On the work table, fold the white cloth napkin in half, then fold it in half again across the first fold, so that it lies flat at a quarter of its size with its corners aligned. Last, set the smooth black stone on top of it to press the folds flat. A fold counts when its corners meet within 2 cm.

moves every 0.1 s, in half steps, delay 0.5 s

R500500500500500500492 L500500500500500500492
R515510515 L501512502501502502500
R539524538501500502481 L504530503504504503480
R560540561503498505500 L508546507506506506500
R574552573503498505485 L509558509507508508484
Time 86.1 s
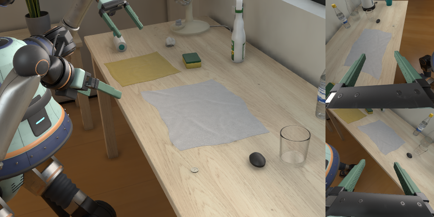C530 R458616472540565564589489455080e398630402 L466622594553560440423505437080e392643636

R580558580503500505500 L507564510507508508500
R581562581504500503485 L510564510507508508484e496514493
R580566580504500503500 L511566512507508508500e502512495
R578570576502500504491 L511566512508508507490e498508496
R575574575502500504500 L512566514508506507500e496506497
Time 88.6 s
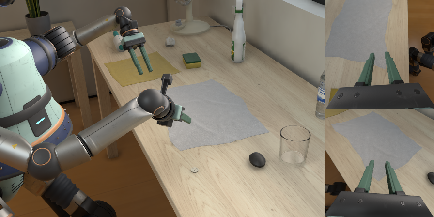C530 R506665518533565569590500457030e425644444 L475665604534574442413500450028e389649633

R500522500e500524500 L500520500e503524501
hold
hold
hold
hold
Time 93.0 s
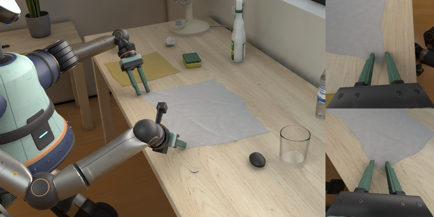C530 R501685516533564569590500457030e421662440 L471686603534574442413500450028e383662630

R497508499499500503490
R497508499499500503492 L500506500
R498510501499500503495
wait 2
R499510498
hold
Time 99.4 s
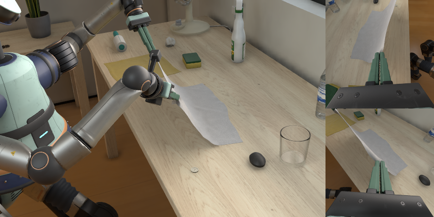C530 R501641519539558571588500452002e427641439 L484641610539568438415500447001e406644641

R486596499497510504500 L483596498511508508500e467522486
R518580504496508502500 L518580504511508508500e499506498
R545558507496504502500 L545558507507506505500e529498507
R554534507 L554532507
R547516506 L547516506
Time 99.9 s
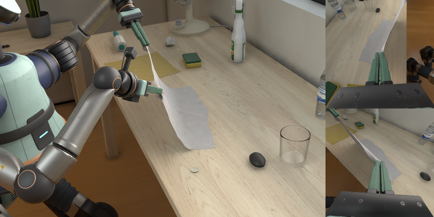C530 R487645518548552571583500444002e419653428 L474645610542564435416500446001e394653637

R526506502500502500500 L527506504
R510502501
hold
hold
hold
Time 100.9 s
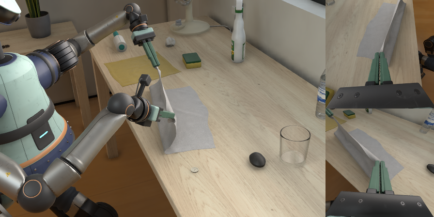C530 R497661519550554567580500440002e420657433 L484662611536569438414500450001e400652638

hold
hold
hold
hold
hold
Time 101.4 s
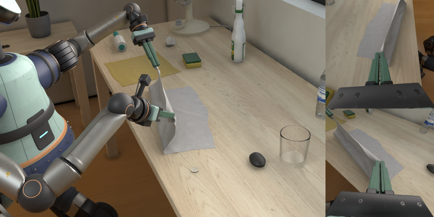C530 R497661519550554567580500440002e420657433 L484662611536569437414500450001e400652638

hold
R523510501 L518510499
R548520501499500498500 L539520497
R565532503 L555532497503500501500
R573536504 L563538498e543494504
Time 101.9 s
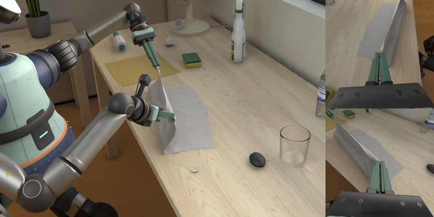C530 R497661519550554567580500440002e420657433 L484662611536569437414500450001e400652638

R575544504 L566546500
R571548505501502497500 L562550500
R561550503 L553550501
R549548503 L544548501
R538542502 L535544501
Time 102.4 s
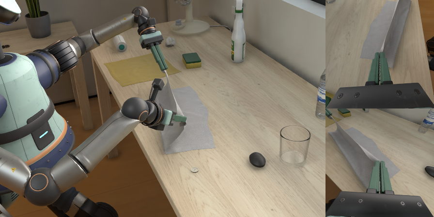C530 R510667520550554567580500440002e424656441 L495668610536570438413500450001e407650639

R526534502500502500512 L524534503499498498513e517504498
R514520501 L513518502
hold
L500500500
hold
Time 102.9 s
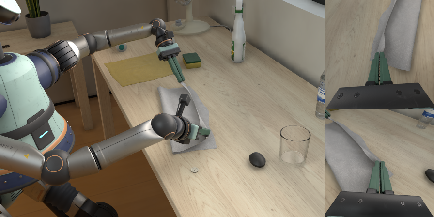C530 R525680521551553568580500440002e428654456 L509681610536570438413500450001e417647639

hold
L500500500
R508502493 L508502502
R516504487 L517502507
R518502488 L522502506
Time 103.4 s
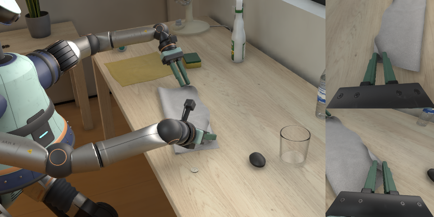C530 R527682521551553567579500439014e429654459 L511684611536569438414500449014e418648639

R517500489 L522500506
R508500493 L514500504
R503502496
hold
hold
hold
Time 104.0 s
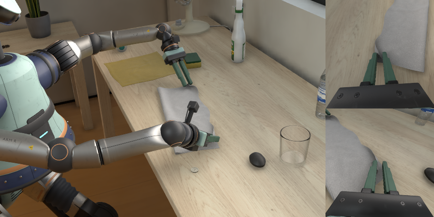C530 R530683518552553567579500439014e430649463 L514684612536569438414500449014e423646639

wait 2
R500502500 L500502500
R500504500 L500504500
R500506500 L500506500
R500506500 L500506500
R500506500 L500506500
R500506500 L500506500
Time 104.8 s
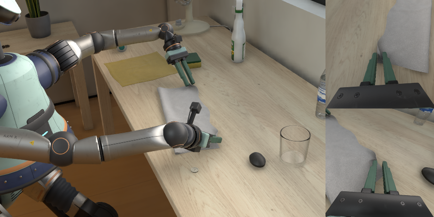C530 R531683518552553567579500439014e430649464 L515684612537569438414500449014e423646639

R500506500 L500506500
R500508500 L500506500
hold
hold
R495474498496500502500 L503466496
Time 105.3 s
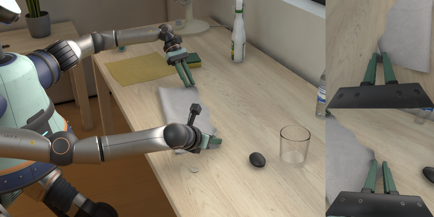C530 R531684518552553567579500439014e430649464 L515685612537569438414500449014e423646639

R486444496495500503505 L507430487501496502500
R470438491496500502500 L512422468500488500500
R455456488497502504500 L519438455499480498500e496502500
R445470487497502504509 L524448448498474496504
R429482486496504505500 L531464426496466497500
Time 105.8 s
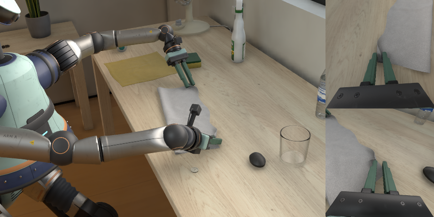C530 R531684518552553567579500439014e430649463 L515685612537569438414500449014e423646639

R411496483494504506504 L534482399495460496507
R410512481495504507500 L531490381495462496500
R421524484497504506500 L521494375496470497505
R445534491497502504500 L511496373497478499500
R468538495 L504498373498482501505
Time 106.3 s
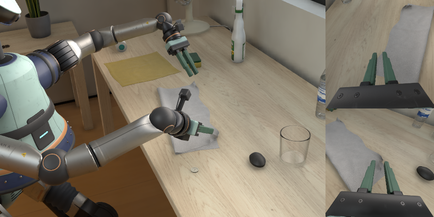C530 R520672515551557564578499438028e426653443 L520668602547569445424501435018e423644639

R487526498498500501500 L501498376499486503500
L497500378500490504503
L494500376500492504500
L492504377500492504500e595448428
L493512379500494504500
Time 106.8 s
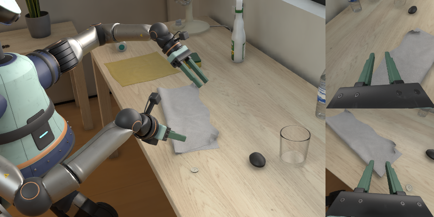C530 R500677511552562559576500435032e417660430 L526666569562567460445501416032e436635636

L495520382501494502500
L493538399502494504500
L494548414
L497552445499498503500
L497550474e519510467
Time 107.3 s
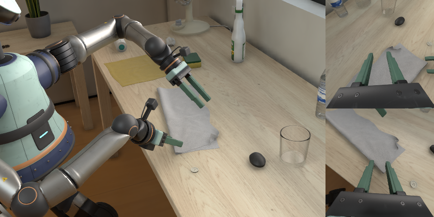C530 R499680511551562559576500434032e417660430 L525666536564569466452500412036e461622619

L497532490
L498512496
L500502500
hold
hold
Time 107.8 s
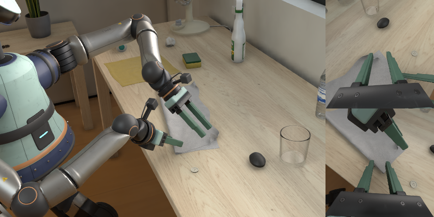C530 R500680511551562559576500434032e417660430 L524677514563571469456500410036e474622601

hold
L502468512
L504438532499500498500
L504430566498502496500
L506444595500504496500
L508458612498506496500
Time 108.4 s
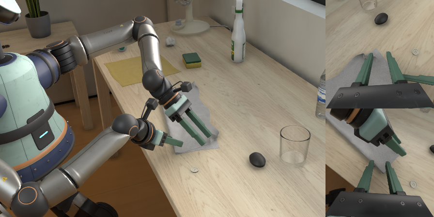C530 R500680511551562559576500434032e417660430 L524680513563571469456500410036e475622600

R501496502 L510470618498506496500
R512478505 L509482621498504496500
R528460510502500499503 L510488622500504496500
R551460518504498498500 L509490625500506496500
R569474526505498497500 L507494621501508497497e415546540
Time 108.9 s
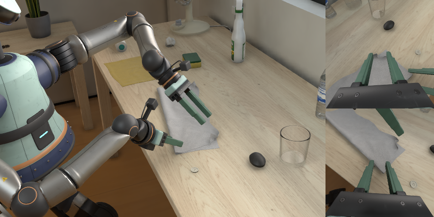C530 R500680511551562559576500435032e417660430 L525666529564569467454500411036e461623619

R583482530506498494500 L504496625499510498500e424548528
R585492531506498494500 L502498624499512498500e434544518
R579502528506500494500 L496500623502514499500
R568512524504500495500 L492506623504518500500
R547524515503500496500 L482512621505524502500
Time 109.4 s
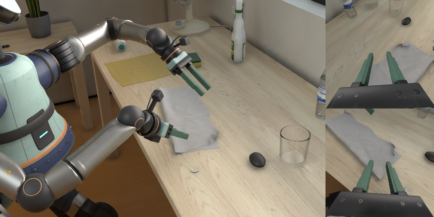C530 R508672514551561561576500435035e424655438 L527662562564566462449500414036e437635636

R528530510 L475522616505528504500e487516500
R514522504501502497500 L477538595505526504500e499514498
L482556571505520504500
L488560541505512502500
L493554520503506501500
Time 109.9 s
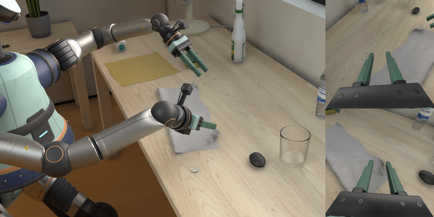C530 R528672521552556565577501437035e430647459 L526662596559566453438500422033e423643639

L498534508
hold
hold
hold
hold
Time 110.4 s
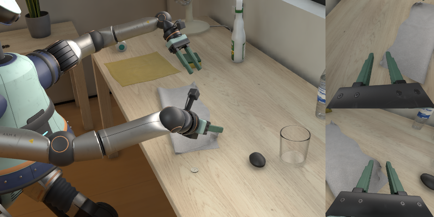C530 R530676522553554565577500436035e430648462 L520674615548569445424500435033e422646639

R499516498 L496514497
R498530496 L492528498
R500532496 L492532498
R499526498 L496528497e495510498
R498516501 L499516498e499508498
R500506500 Le502504499
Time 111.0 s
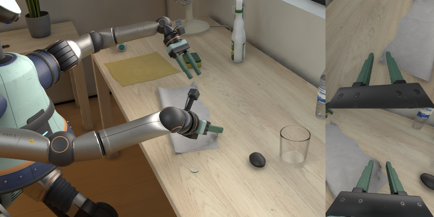C530 R530676522553554565577500436035e430648462 L520677616547569445424500435033e422646639

hold
R500500500500500500465 L498502501500500500467
hold
L500500500
hold
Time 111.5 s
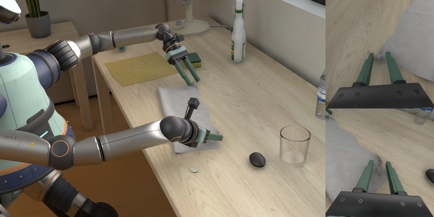C530 R530683521553554565577500436035e430651462 L519684615547569445424500435033e420648639

hold
hold
hold
hold
hold
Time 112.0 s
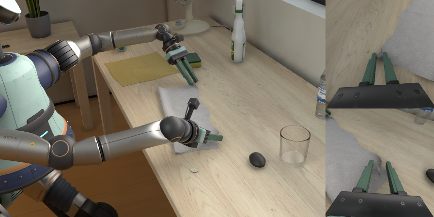C530 R530683521553554565577500436034e430651462 L519684615547569445424500435008e420648639

hold
hold
hold
hold
hold
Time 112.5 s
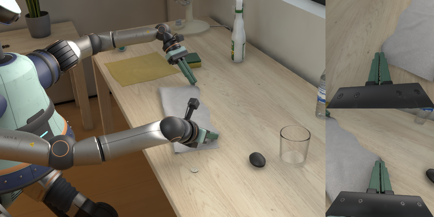C530 R530683521553554565577500436002e430651462 L519684615547569445424500435001e420648639

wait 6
R493476499 L493476499
R483452498 L480452497
R469434494 L468436495
R459430495 L459432495e476506502
R447434495e490500440 L448432492
R437440493e486504441 L438438491
R429450491 L428452489
R422466490 L422468490
R425488491 L426488490
